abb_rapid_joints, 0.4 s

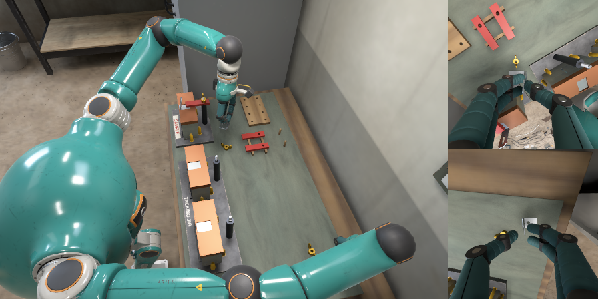R joints 118 40 -75 29 -79 96 -87, 688 -201 84, -3 14 -99, 22 -96 -15, 14, tips 0 -17 144, 12 14 145, -12 14 145. L joints 123 90 -73 112 -61 97 -64, 429 255 175, -6 -11 -99, -46 -88 13, 0, tips 0 8 145, 12 -6 146, -12 -6 146. Torso joints 388. Base. Camera 350 -397 854, 8 61 -79, 99 -11 1
T_ROB_R: MoveAbsJ [118.1,39.9,-75.5,28.9,-78.6,96.1,-86.7], vmax, fine, tool0;
T_ROB_R: g_MoveTo 14.4;
T_ROB_R: Set_thumb [0.0,-17.3,144.0];
T_ROB_R: Set_index [11.5,14.2,145.4];
T_ROB_R: Set_middle [-11.5,14.2,145.1];
T_ROB_L: MoveAbsJ [123.0,89.6,-72.7,112.0,-60.7,96.9,-64.2], vmax, fine, tool0;
T_ROB_L: g_MoveTo 0.0;
T_ROB_L: Set_thumb [0.0,7.9,144.7];
T_ROB_L: Set_index [11.5,-5.7,146.3];
T_ROB_L: Set_middle [-11.5,-5.9,146.2];
Set_torso [387.9];
Set_base [0.0,0.0,0.0];

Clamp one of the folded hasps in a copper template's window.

T_ROB_R: MoveAbsJ [118.0,40.1,-75.5,29.3,-78.7,95.9,-86.4], vmax, fine, tool0;
T_ROB_R: g_MoveTo 19.2;
T_ROB_R: Set_thumb [0.0,-18.7,145.6];
T_ROB_R: Set_index [11.5,17.6,146.9];
T_ROB_R: Set_middle [-11.5,17.8,146.6];
T_ROB_L: MoveAbsJ [126.6,79.9,-67.1,121.9,-54.0,97.9,-76.6], vmax, fine, tool0;
T_ROB_L: Set_thumb [0.0,-6.7,137.6];
T_ROB_L: Set_index [11.5,5.5,141.3];
T_ROB_L: Set_middle [-11.5,4.9,141.2];
Set_base [0.0,0.2,0.0];
